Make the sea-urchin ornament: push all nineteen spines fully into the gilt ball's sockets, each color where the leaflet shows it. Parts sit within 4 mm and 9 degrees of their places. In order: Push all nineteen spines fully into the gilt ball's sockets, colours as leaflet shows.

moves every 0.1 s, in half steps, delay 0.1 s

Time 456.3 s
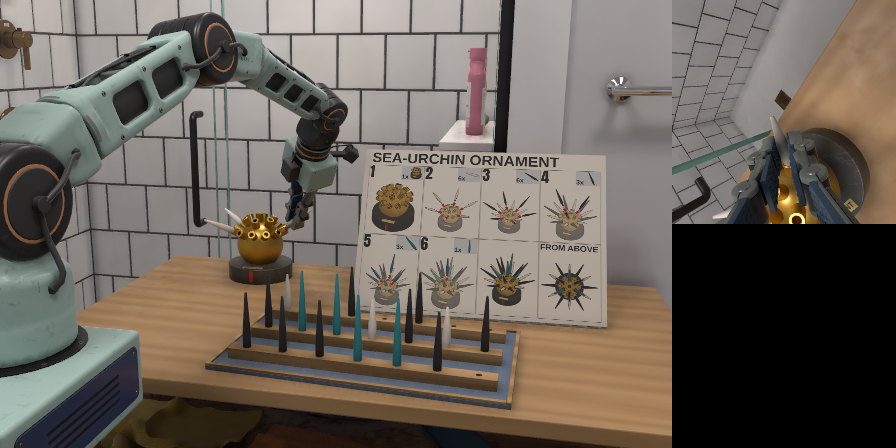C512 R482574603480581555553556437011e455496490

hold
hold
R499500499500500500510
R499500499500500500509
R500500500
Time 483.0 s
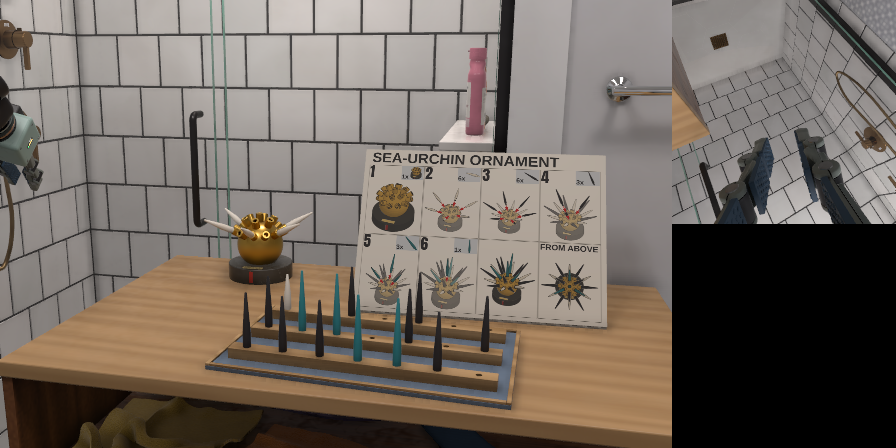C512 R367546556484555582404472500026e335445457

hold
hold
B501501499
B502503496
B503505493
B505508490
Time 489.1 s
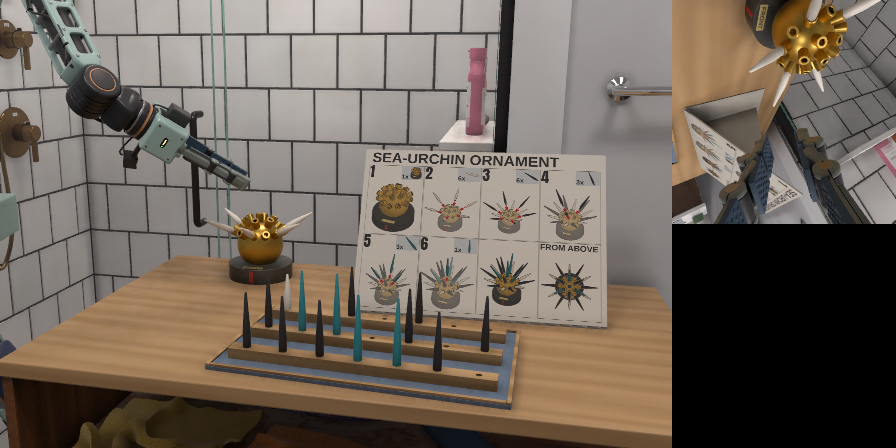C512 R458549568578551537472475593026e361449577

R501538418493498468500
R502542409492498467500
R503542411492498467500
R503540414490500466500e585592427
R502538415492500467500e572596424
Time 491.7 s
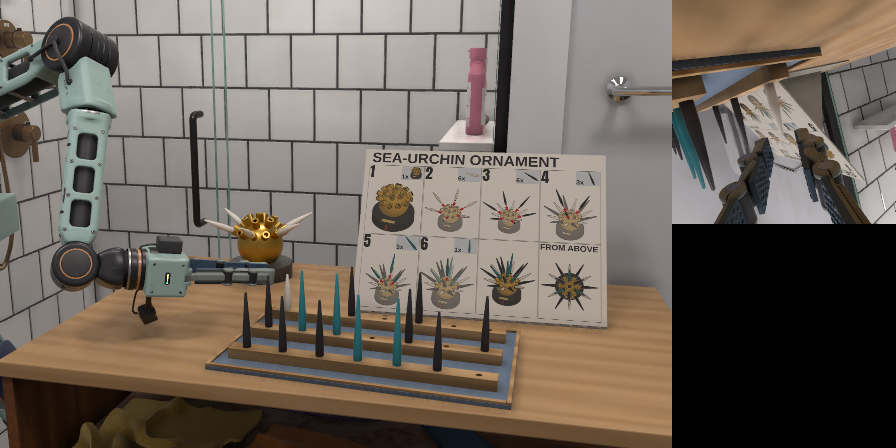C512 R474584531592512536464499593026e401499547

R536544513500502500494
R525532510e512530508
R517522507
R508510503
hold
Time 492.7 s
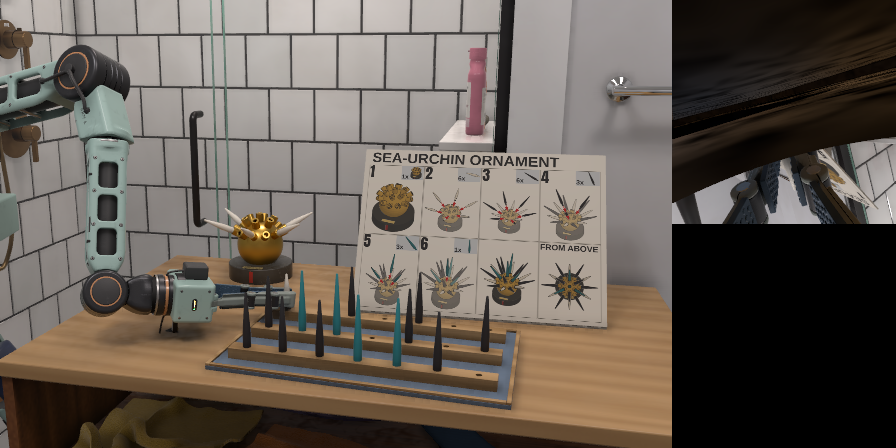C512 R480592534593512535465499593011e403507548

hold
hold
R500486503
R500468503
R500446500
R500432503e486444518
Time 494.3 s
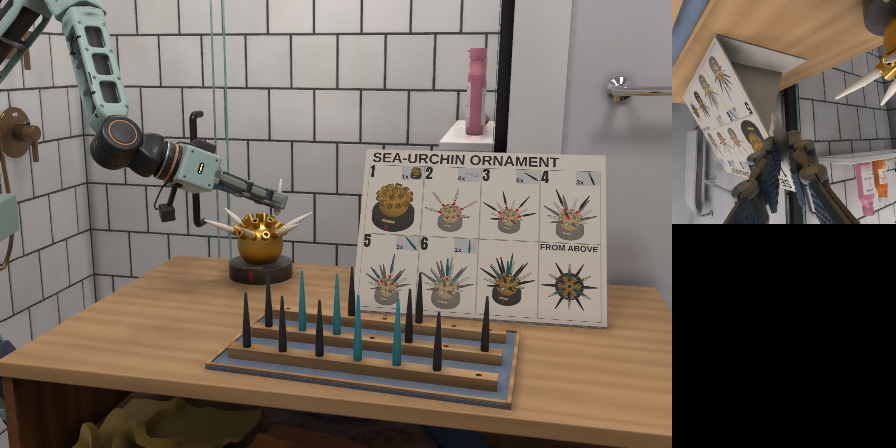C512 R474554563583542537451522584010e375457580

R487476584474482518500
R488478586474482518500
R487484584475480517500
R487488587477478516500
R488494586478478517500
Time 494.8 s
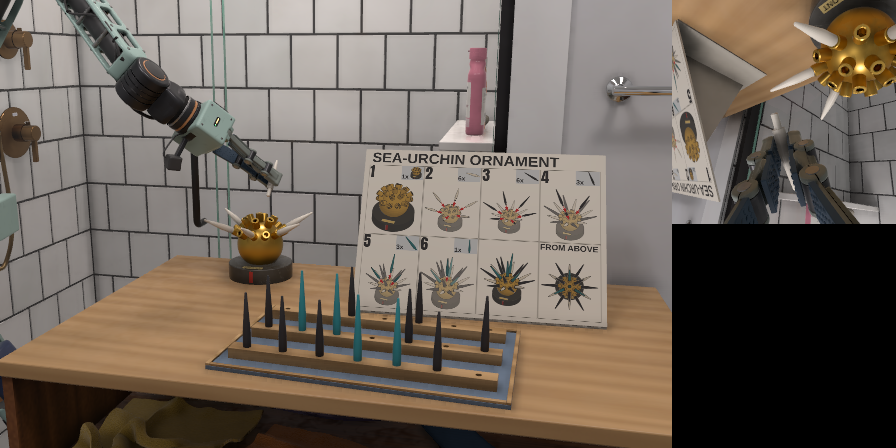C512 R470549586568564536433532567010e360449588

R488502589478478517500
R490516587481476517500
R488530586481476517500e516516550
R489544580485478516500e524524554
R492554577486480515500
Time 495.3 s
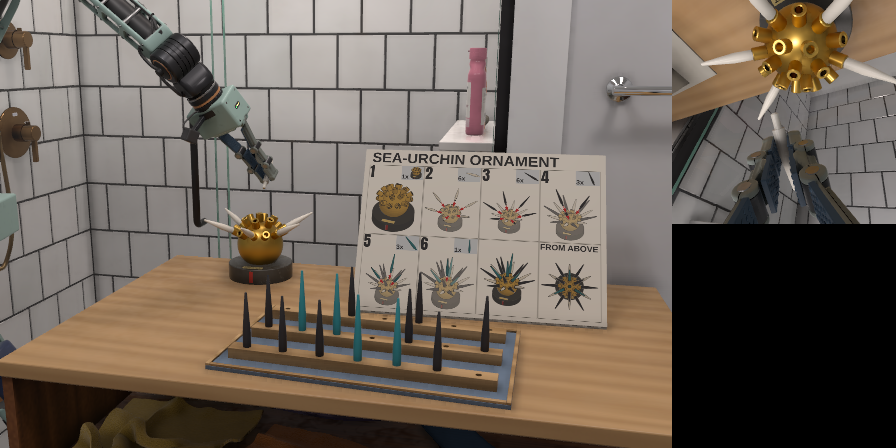C512 R467553609548580535416531544010e361451600

R498558561491486508500
R505554547497494503500
R507544532
R509534516
R507518505
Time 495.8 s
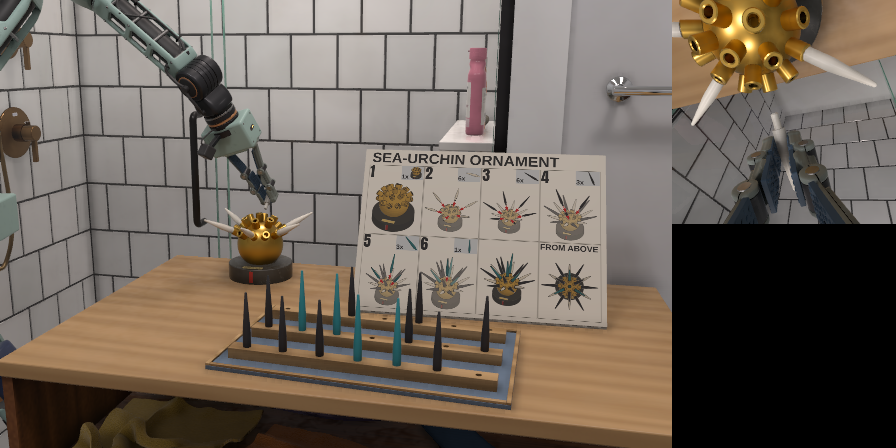C512 R467567623541585534411529536010e368458607

hold
hold
hold
hold
R500504497
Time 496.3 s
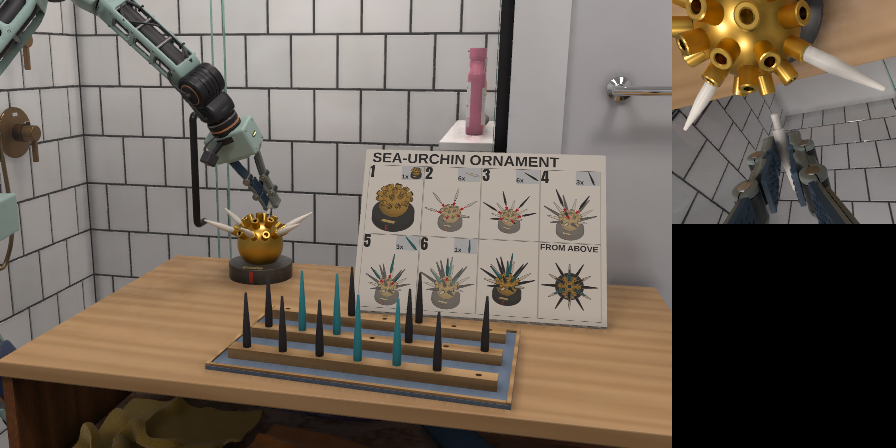C512 R468569623541585534411529536010e369458607

R500508494
R502512493501502501500
R503512492
R502510490
R499506490
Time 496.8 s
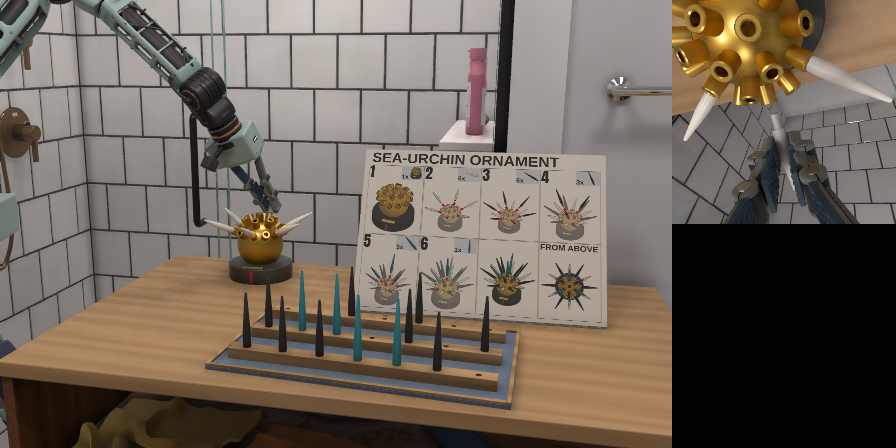C512 R468571622541585534411528537010e370459606

R498504491
R498504491
R496506490
R496506490
R498506491
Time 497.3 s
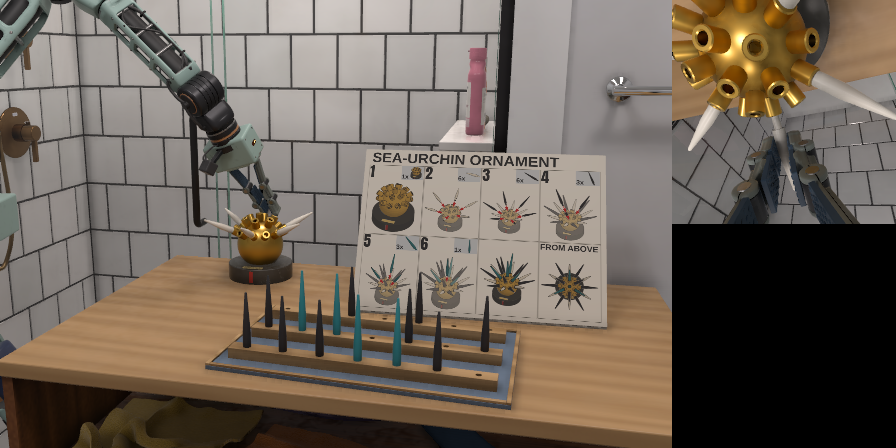C512 R468573619541584534411528537010e371459605

hold
hold
hold
R496504493
R495508486
R496506487
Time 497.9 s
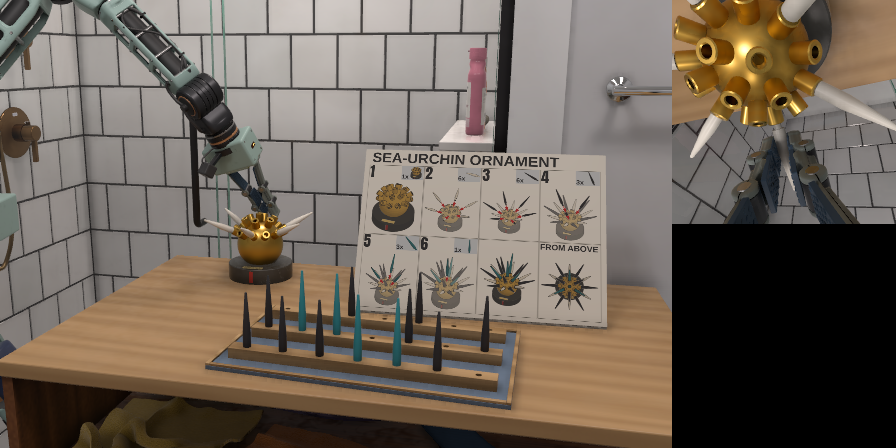C512 R467574617542584534412529537010e372459604

hold
R496504493
R496502493499502501500
hold
hold
R499502496494502503500
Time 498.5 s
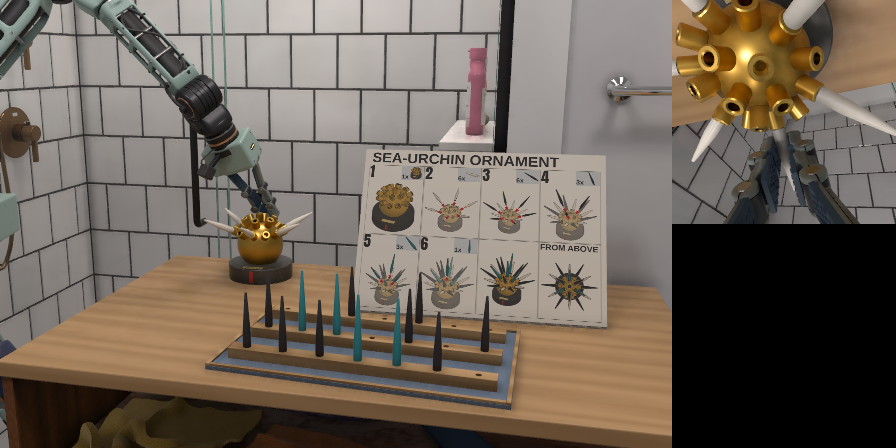C512 R467574617541584534412528537010e372459604

R500502497490504504500
R500502497493504504500
R499502496
hold
hold
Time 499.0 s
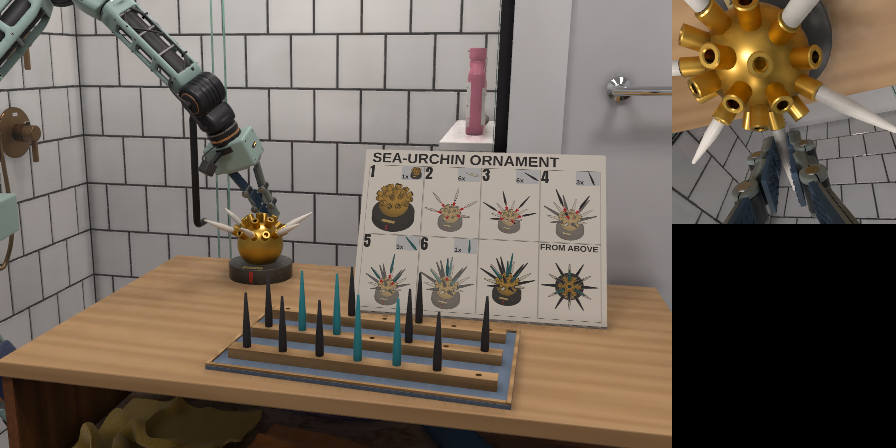C512 R468574617540587530412528537010e371460607

R499502496499500501510
hold
hold
hold
R497492500
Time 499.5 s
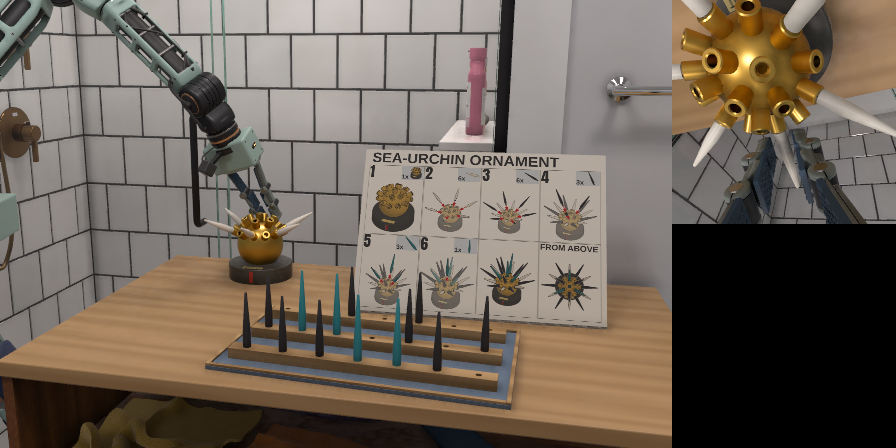C512 R467575616540587529411528537020e371460607

R492476497
R487462482500498500506
R489450461499496499500
R493446439493492498500
R501444421486484499500
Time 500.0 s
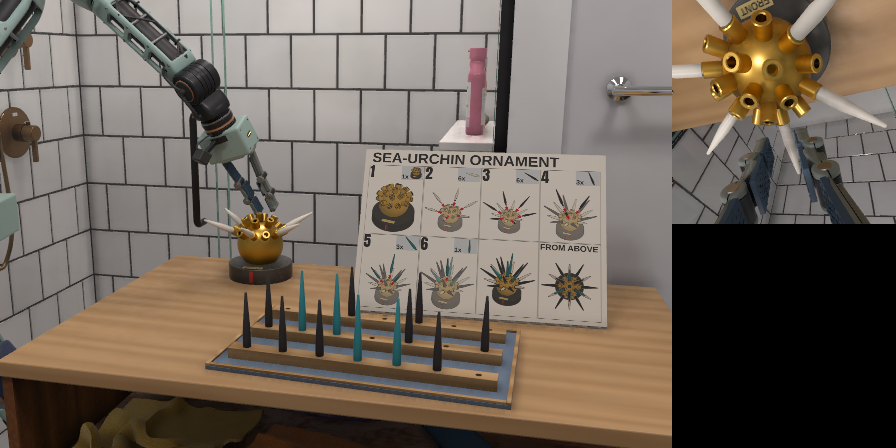C512 R465566611540587529411529535026e366455602

R507448413482476500500
R512454409479472500500
R513464407476470500500e518506484
R513474407476468500500e523512484
R514484404477468502500e531514478
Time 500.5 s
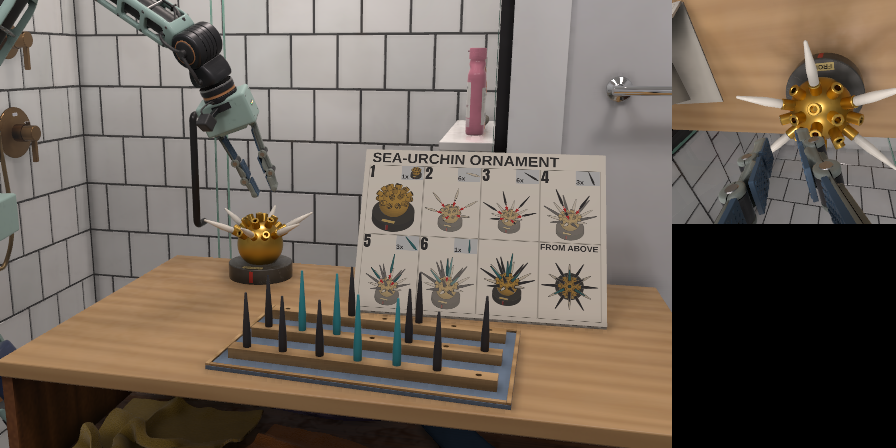C512 R467553586535591521406534507026e368455597

R512492400477468502500e535516474
R514498402480468502500e537520472
R514502402480468502500
R515506403479468503500
R514510404479468503500
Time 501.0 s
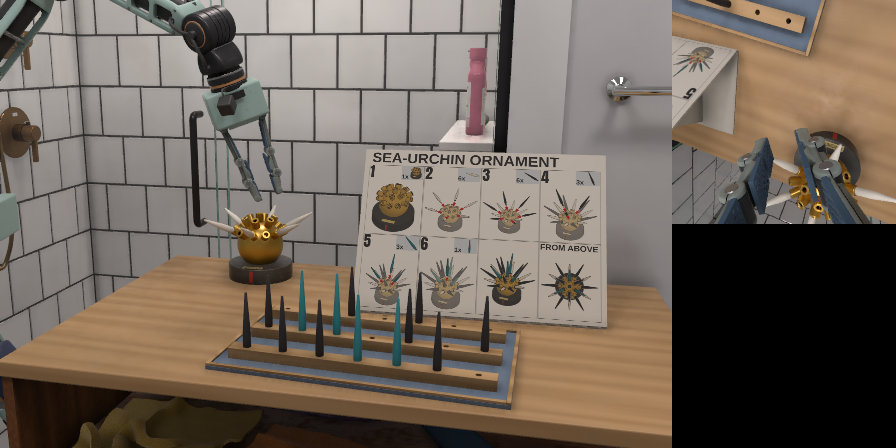C512 R471552559528595512409530471026e379461588

R514514404480468505500
R514514399480468505500
R514516402480468505500
R512518406481468506500
R514518404481466506500
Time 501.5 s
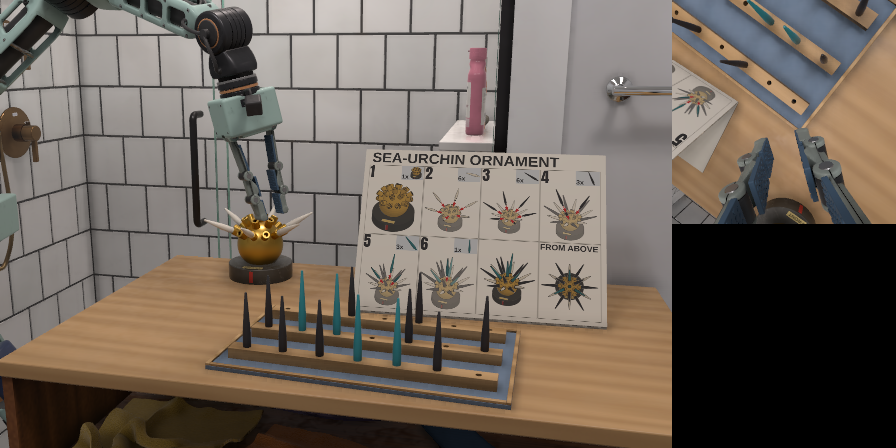C512 R475555533521598502422518440026e389470576

R514520402483466508500
R514520402484468506500
R514520402484470506500
R512518403487476506500
R512518414493484504500
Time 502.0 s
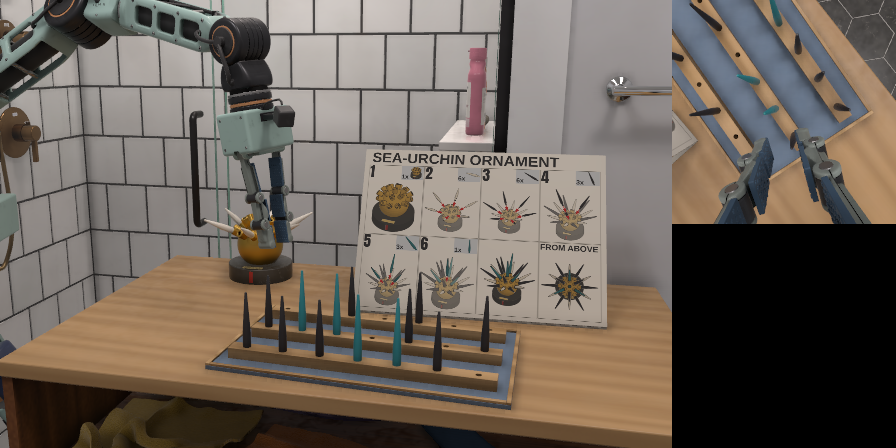C512 R479561506515599492443502418026e398485559

R509516430497492500500
R507510448
R504504469499500499500
R502502487
hold
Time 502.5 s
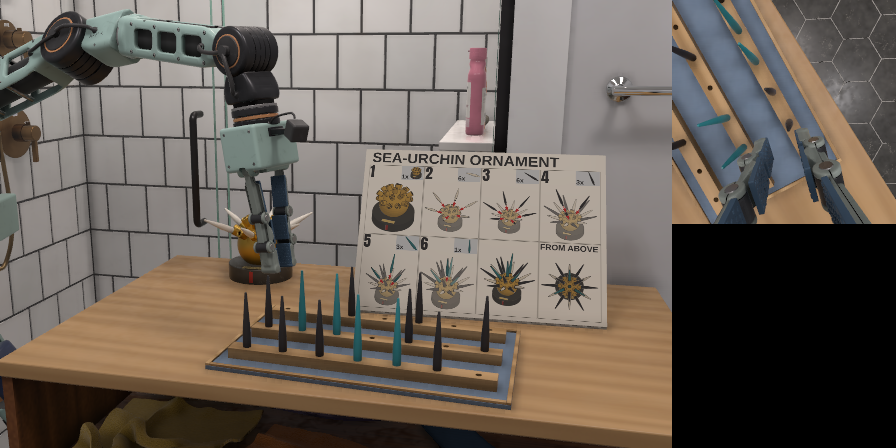C512 R481563491514599491448500415026e399495548

hold
hold
R499514499
R497530497
R499554496500502500500e508514512
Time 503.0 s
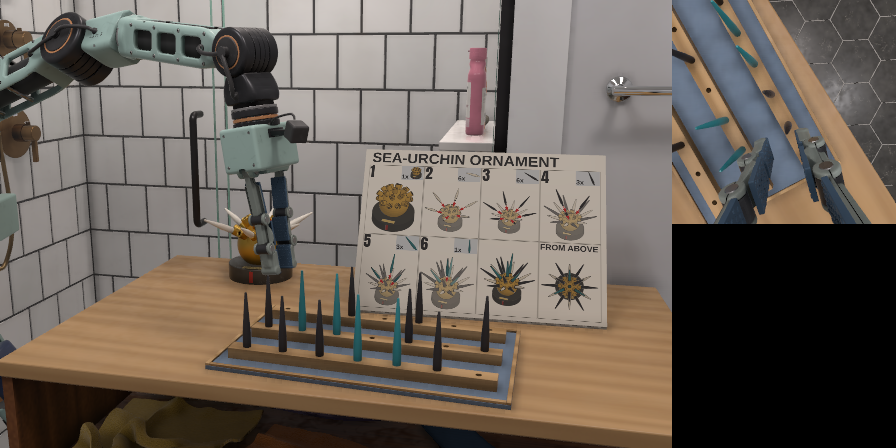C512 R481565491515598491447500415026e399495548

R502570496499504499500
R504576496
R506572497
R504562496
R503550497500500500494
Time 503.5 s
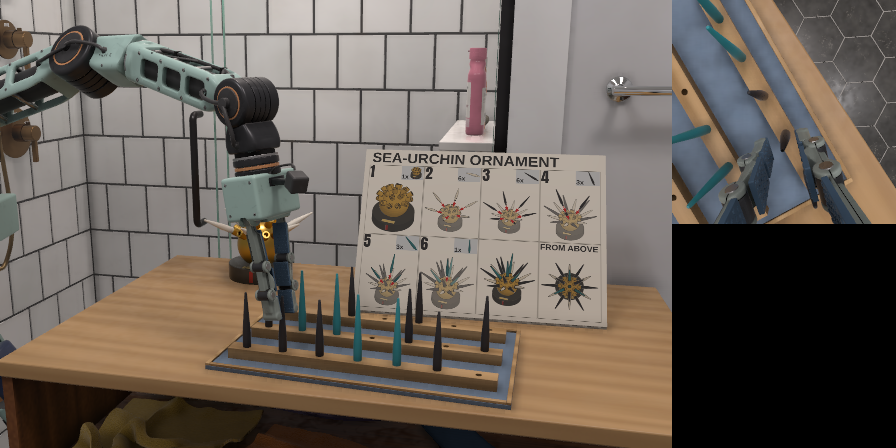C512 R482584490515598490446500416026e402502549

R501534499
R501522499
R500512500
hold
R500500500
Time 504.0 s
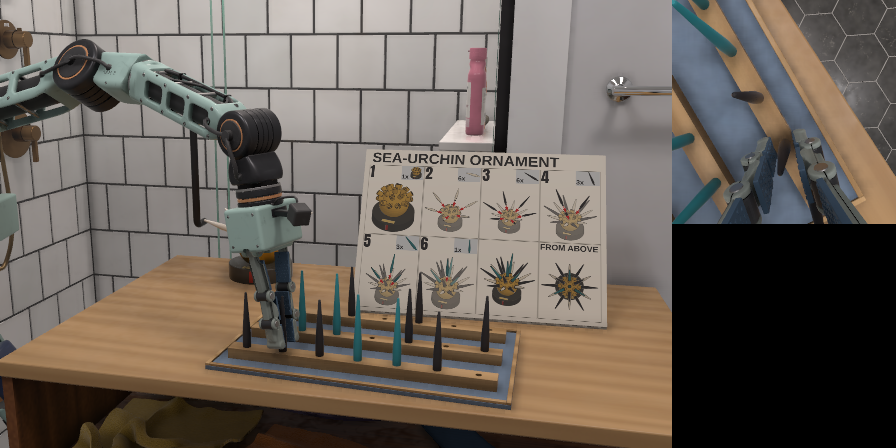C512 R482591490515598490446500416020e403505548

R500498500500500500480
hold
R500500500
hold
hold
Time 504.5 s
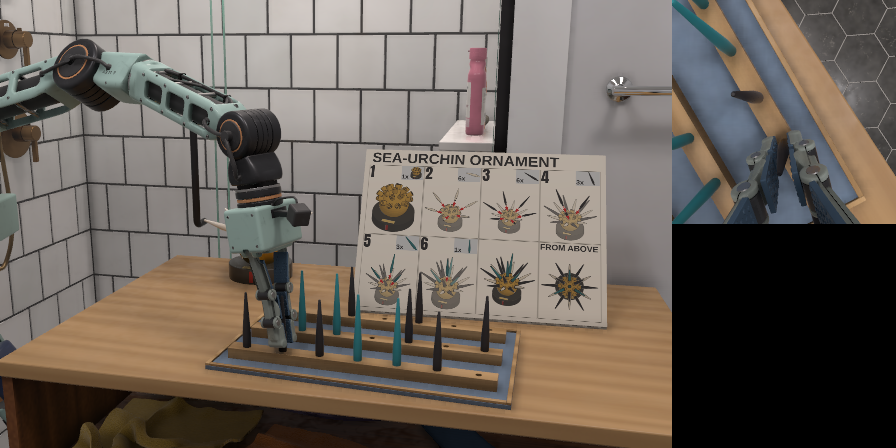C512 R482591490515598490446500416011e403505548

hold
R500484500
R500468500
R500446500
R499430501
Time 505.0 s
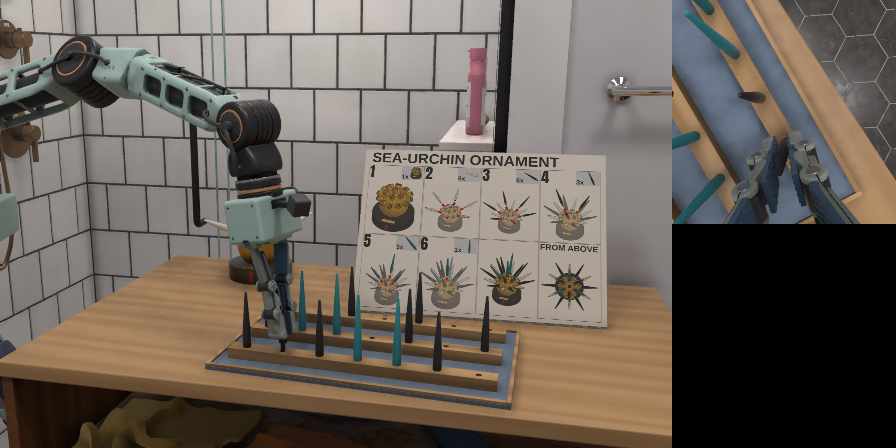C512 R482584490515598490446500416011e402502549

R492416518503500497500
R484412536506502495500
R474424558512506489500
R466442576521510484500e455398551
R459460583526510482500
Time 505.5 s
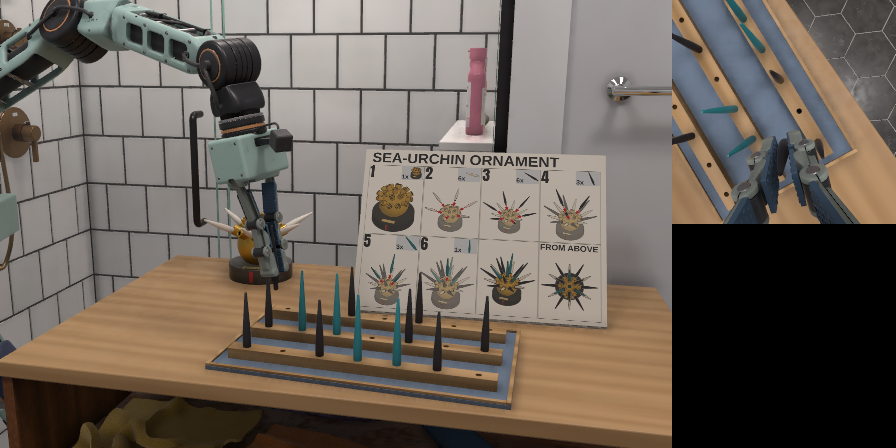C512 R477564502523597498443512419011e394480558

R457470587528512480500
R456482588528512480500
R459488588529510482500
R459492588529510482500
R457496590531510480500
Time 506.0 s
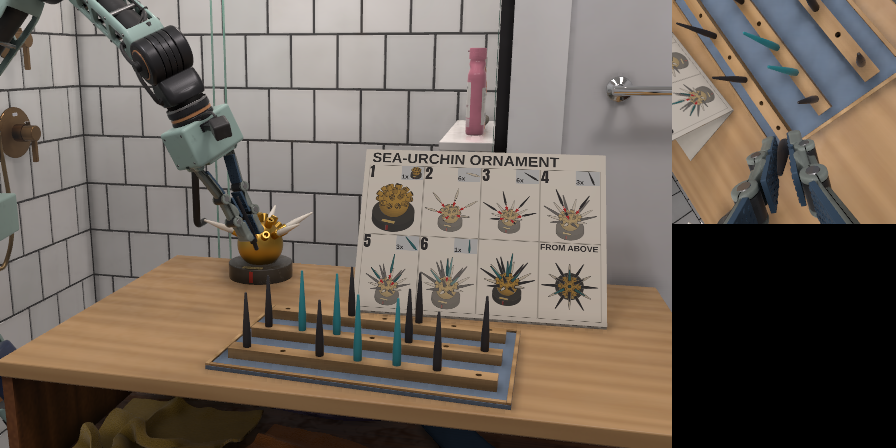C512 R465559526543588519441543432011e376459563

R456498588532508482500
R456500588532508482500e450468502
R459504588531508483500
R460508593532508485500
R459514588533506483500
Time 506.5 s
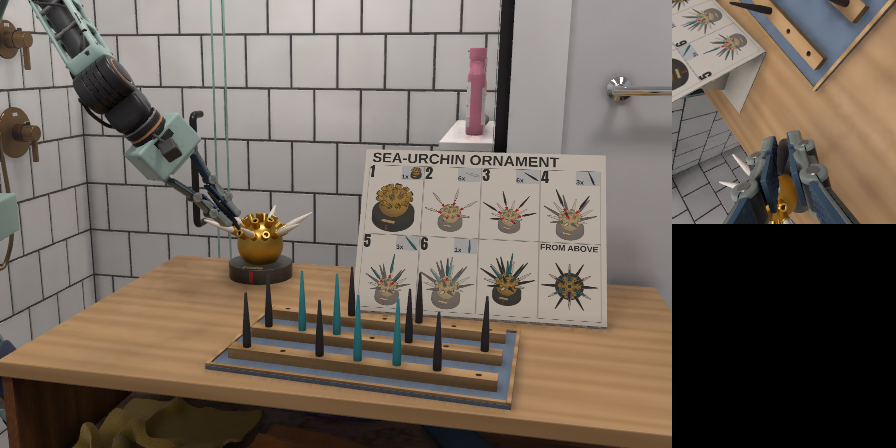C512 R454560550559571538445570453011e362450564

R459522588533506483500
R463528590529504485500
R470534589525502489500
R482536578516502494500
R497534565
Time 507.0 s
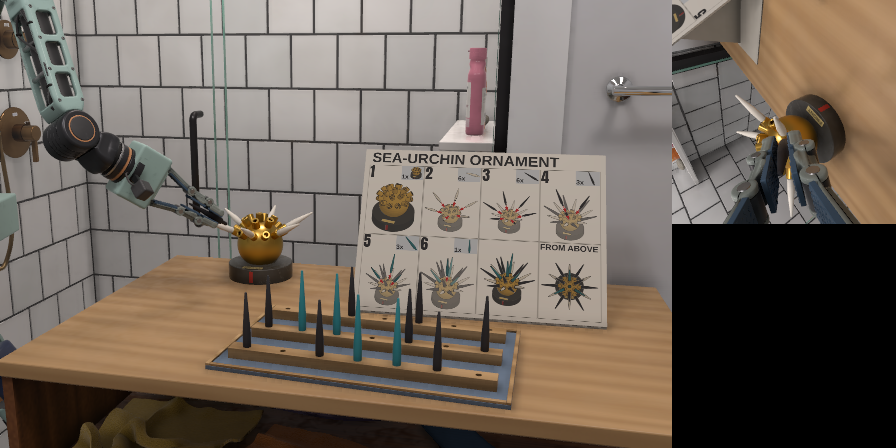C512 R445567573569552550454585475011e365452562

R507528550
R512522532
R509510516
hold
R500500500501500499500
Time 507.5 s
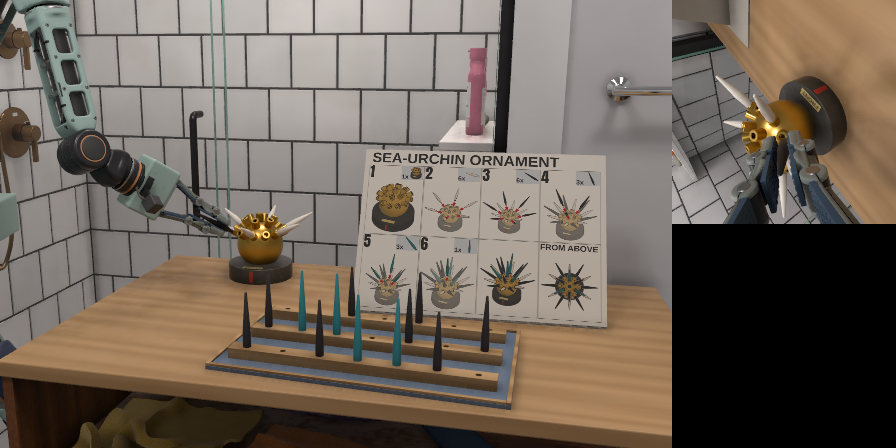C512 R447572581569552550454585475011e369455563

hold
hold
R506502503
R514504506
R514506506501502499500
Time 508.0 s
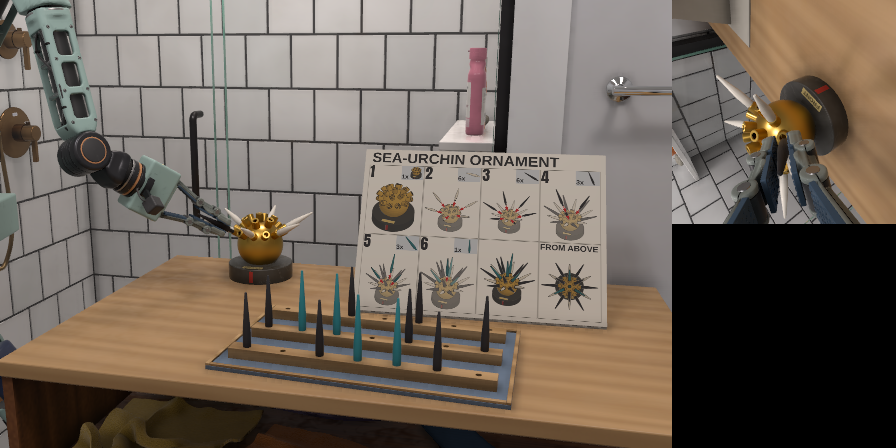C512 R448572582569552551454585475011e371456563

R508504506
R505504506
R505504506
R508506509
R509508510
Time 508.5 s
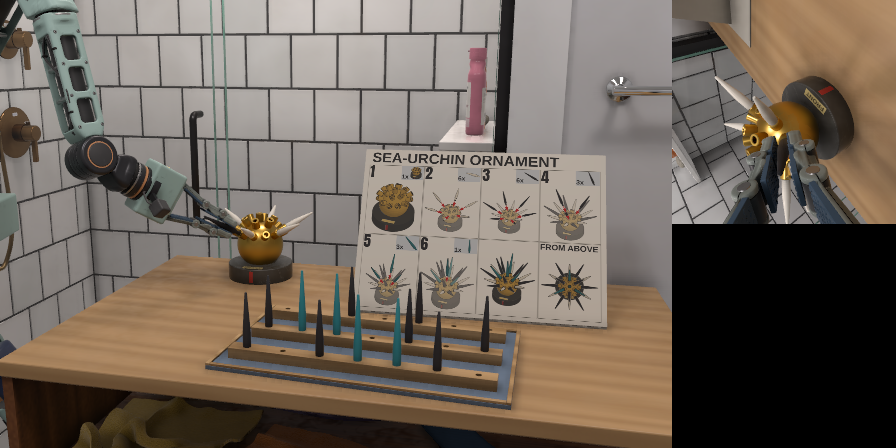C512 R450573584570551551454586477011e373457564

R512512513
R511510512
hold
R503502503
hold
hold
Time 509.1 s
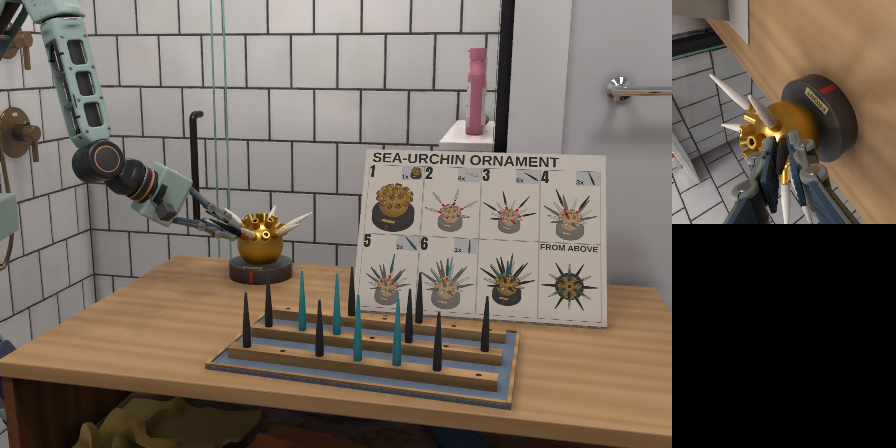C512 R452575586570551550454586477011e375458564

R503502503499498501510
R503502503499498501509
R503502503500500500500
hold
R493494493
R482486484
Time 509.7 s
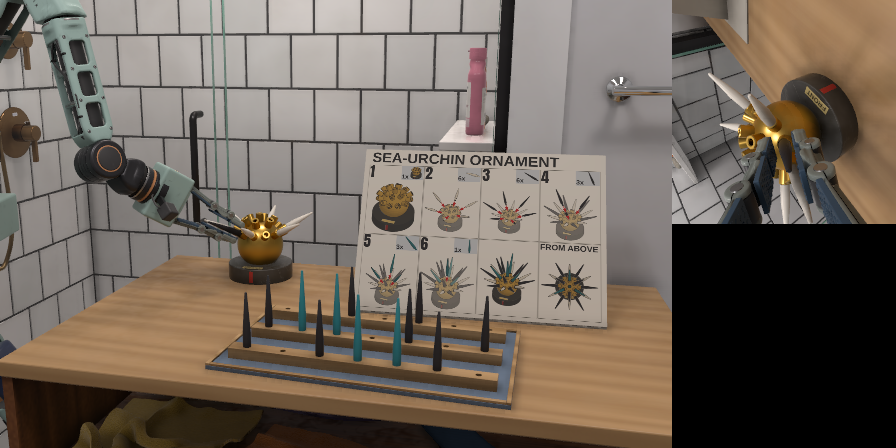C512 R452575586569551551454586476020e374458564

R475478469499500499506
R471474453496500498500
R476476438489496499500
R484480428477492499500
R493484426469490498500
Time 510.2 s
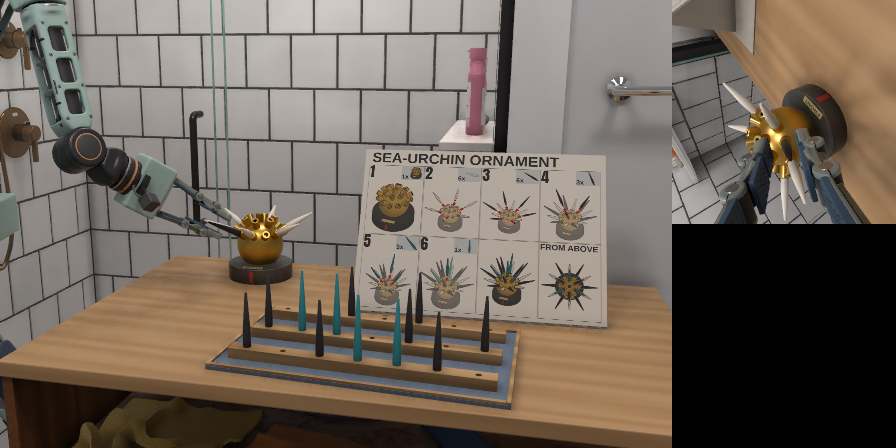C512 R446570574569554548456584470026e366453562

R500486428463488498500
R509488430463488498500
R521492433465488500500
R532492437466486501500
R541492441466486501500
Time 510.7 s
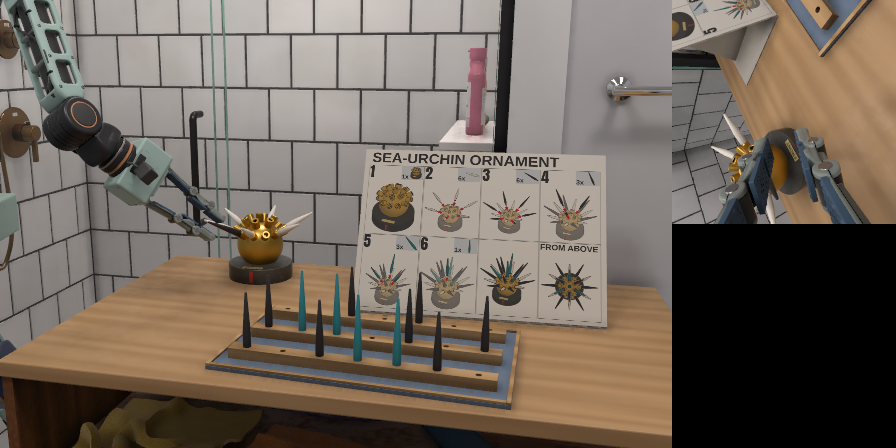C512 R448566555566566536463570440026e362450563

R551494449466486501500
R555496456466486501500
R557496459467486503500
R562494461466484504500
R564496467466484504500
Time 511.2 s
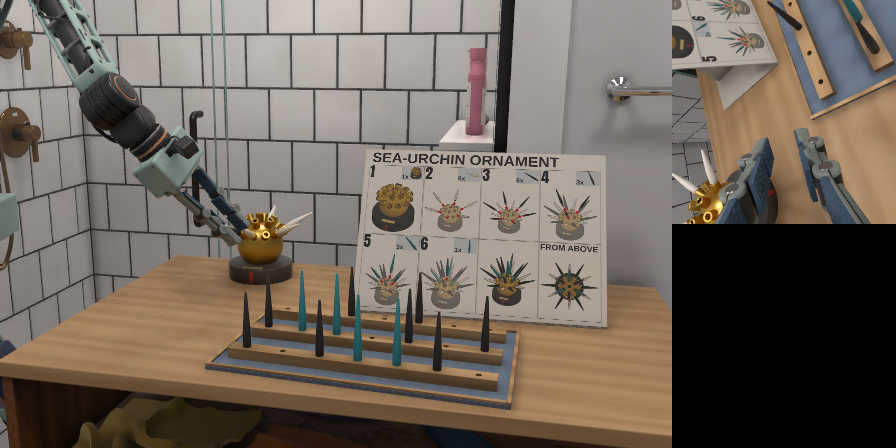C512 R462565542560577523472547416026e369454565

R565498471467484503500
R567498472469484504500
R567498472467484505500
R568498474467482505500e551538530
R571498474470482506500
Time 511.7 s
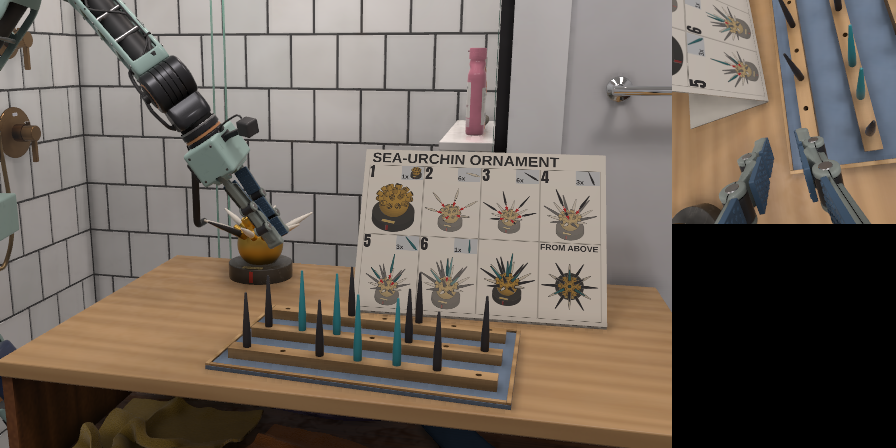C512 R480565534554584508486518403026e381462571

R572498473473486506500
R568500471481490503500
R559498476490494501500
R545500478
R527500489499500499500
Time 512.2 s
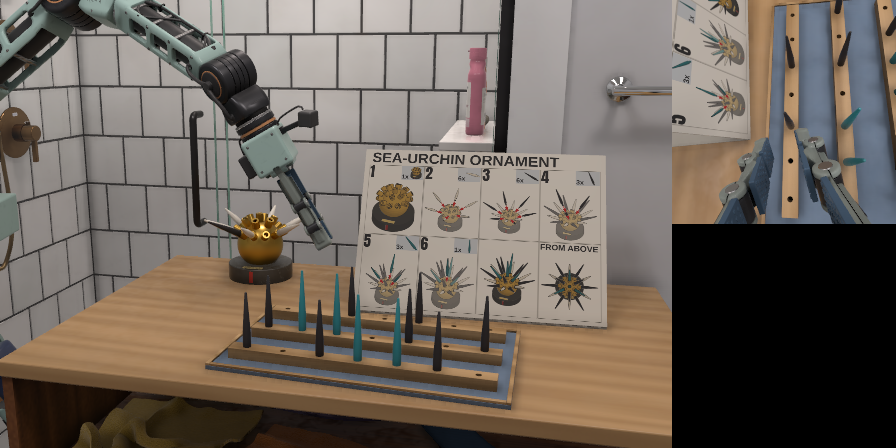C512 R498564527549587498496500400026e393475571

R512500495
hold
hold
hold
R503514500
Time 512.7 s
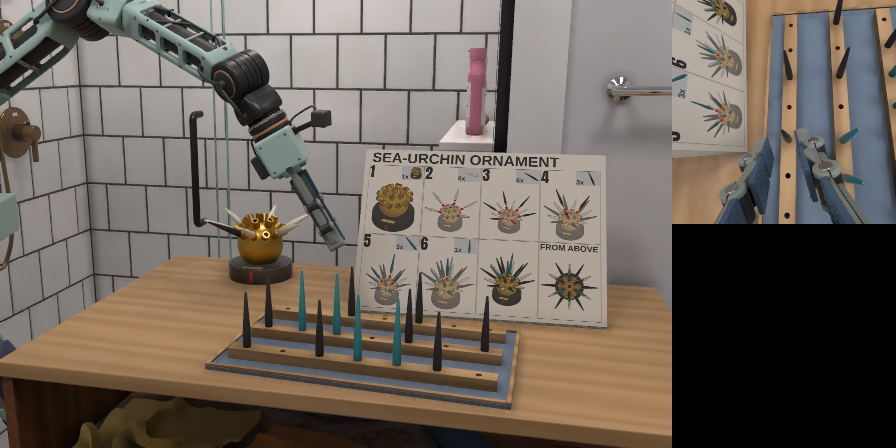C512 R500564526550587498496500400026e394477571

R506530500
R511554501501500499500
R515568502
R517572501501500499500
R517568501
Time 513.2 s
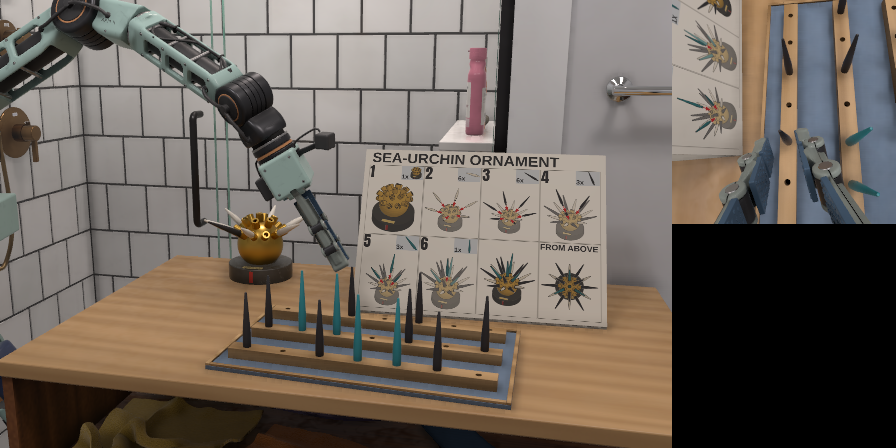C512 R503576527550587498496501400026e399484568

R516558499e522540494
R513548499499500499494
R508532500
R504522499500500500500
R504510499
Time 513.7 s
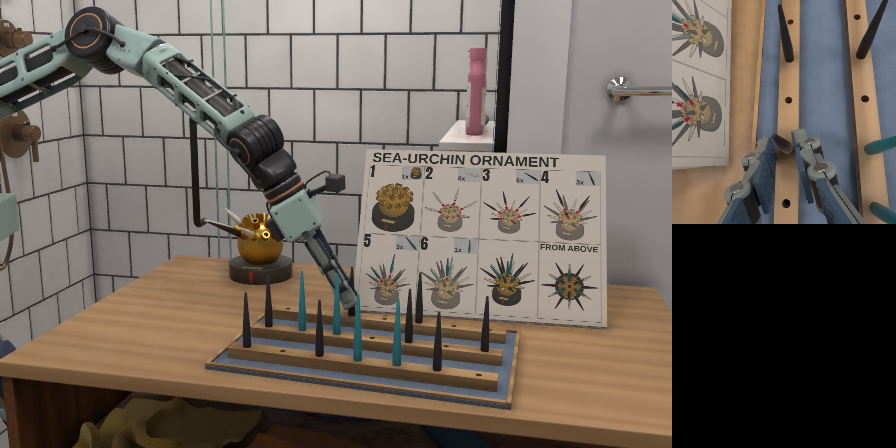C512 R506590526551586498496501400020e403492566

hold
hold
R500500500500500500480
R500500500
hold
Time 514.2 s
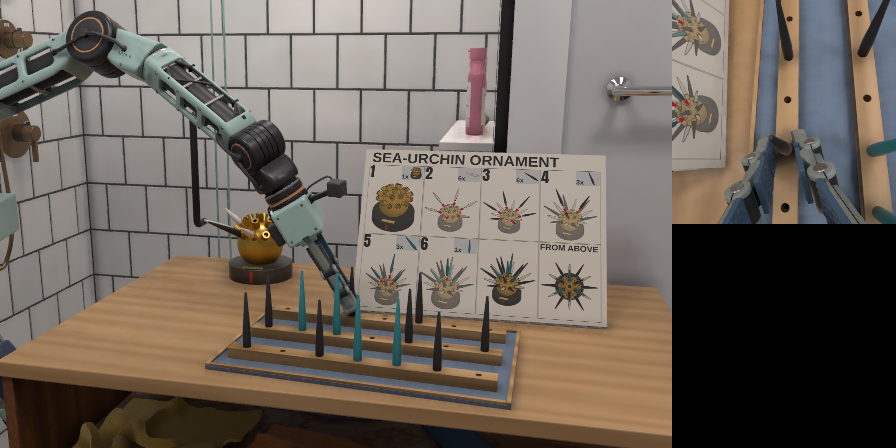C512 R507591526550586499496501400013e403493566

hold
hold
hold
R500484500
R500466500
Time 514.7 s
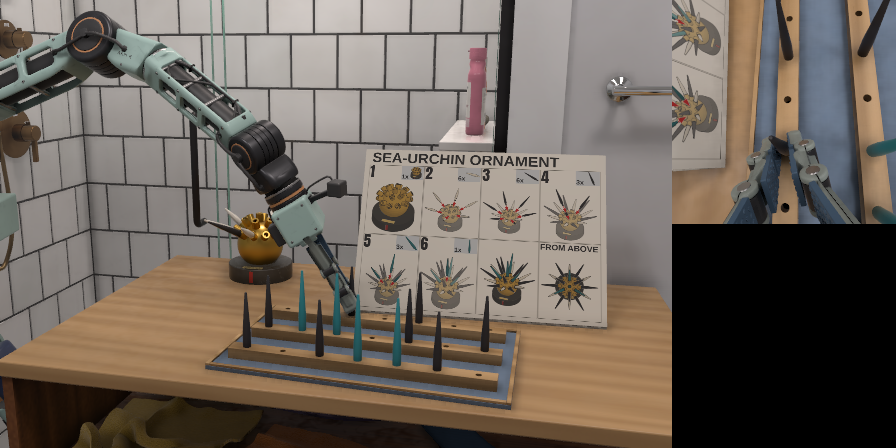C512 R507589526551586498496501400011e403492566

R500446500
R498432504
R491420514506498500500
R480414523513498502500
R471432531524498505500
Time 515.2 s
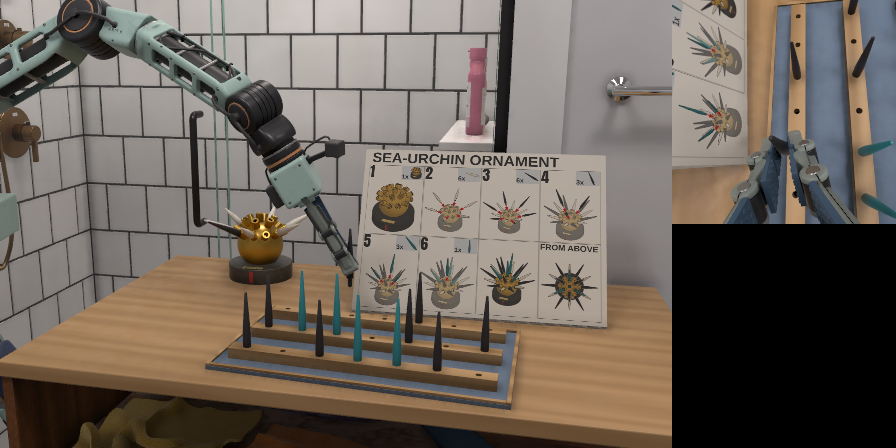C512 R505570529550586502497505400011e397482568

R468456537534496507500
R465476539536494508500e488490468
R462484542539494508500e490496468
R461490546539494508500
R462496545536494508500
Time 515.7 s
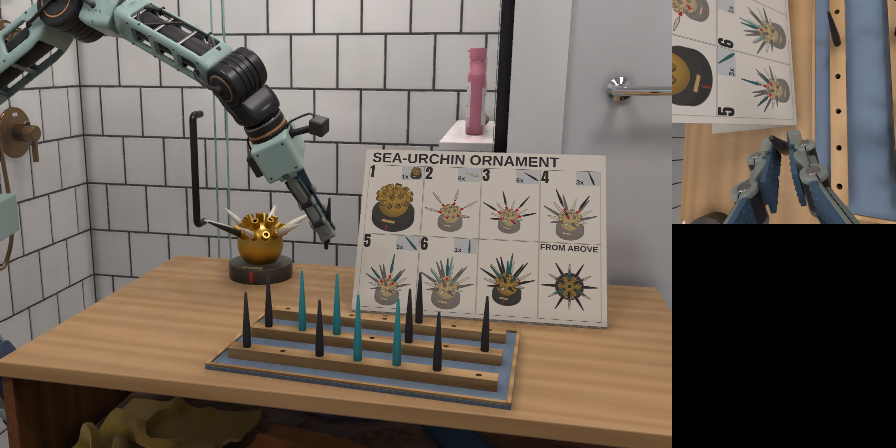C512 R495563540544584532499536407011e393478561

R462502545536494508500
R462504545539494508500
R462506548539494508500
R462508548538492509500
R463508549536492508500
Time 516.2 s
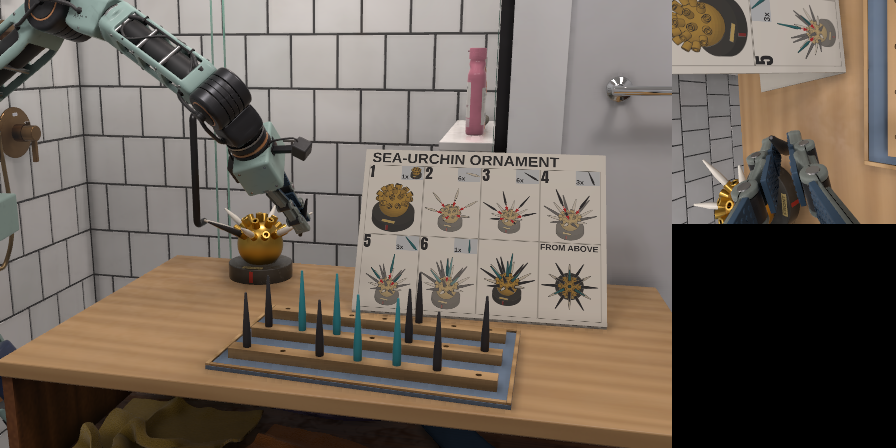C512 R485563551536573558500562422011e392478554

R466512549536494508500
R466516552536494508500
R466518558536494508500
R467522559524496505500
R471526561513498502500e503496516
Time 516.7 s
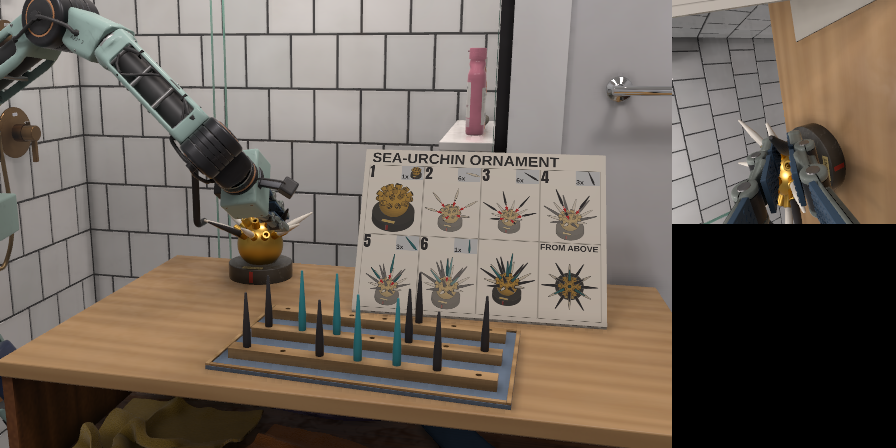C512 R475568567527551581498585447011e393484548

R480520550504498502500
R487518536
R493510517
hold
hold
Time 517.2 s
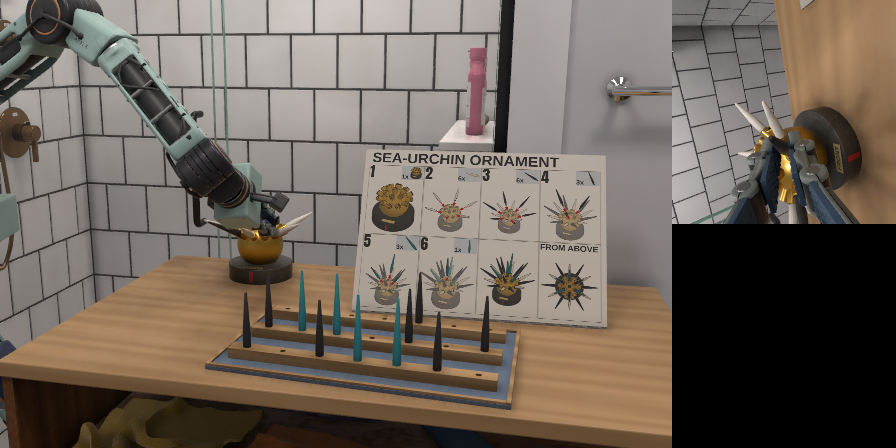C512 R472571575526550583498586449011e393483551

R496504504
R492510510499498501500
R494510514
R494510514
R494508514
R495508515
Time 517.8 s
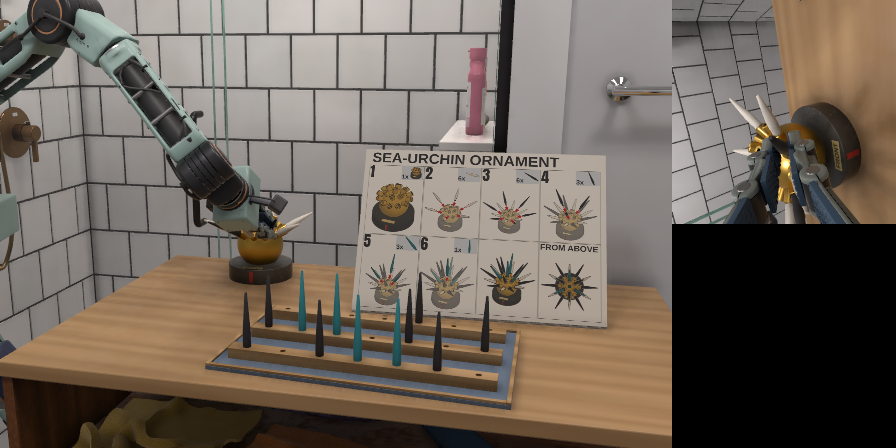C512 R470573578525550583498586448011e394482552

R496510514
R496508514
R497504508
hold
hold
